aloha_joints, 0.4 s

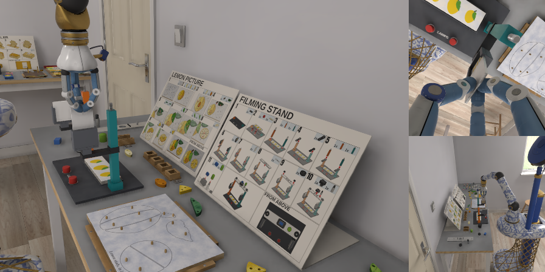R joints 48 32 -12 84 9 65 27, 351 -422 254, 2 2 -100, 2 -100 -2, 0, tips 0 -9 146, 6 5 145, -5 5 146. Torso joints 589. Base. Camera 167 -1270 476, 51 79 -33, 85 -53 4
[0.833, 0.566, -0.214, 1.470, 0.155, 1.131, 0.466, 0.00, 0.000, -0.009, 0.146, 0.006, 0.005, 0.145, -0.005, 0.005, 0.146, 0.589, 0.000, 0.000, 0.000]

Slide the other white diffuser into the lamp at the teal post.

[0.834, 0.575, -0.213, 1.485, 0.159, 1.108, 0.463, 0.11, 0.000, 0.011, 0.135, -0.015, -0.009, 0.129, 0.016, -0.009, 0.129, 0.589, 0.000, 0.000, 0.000]
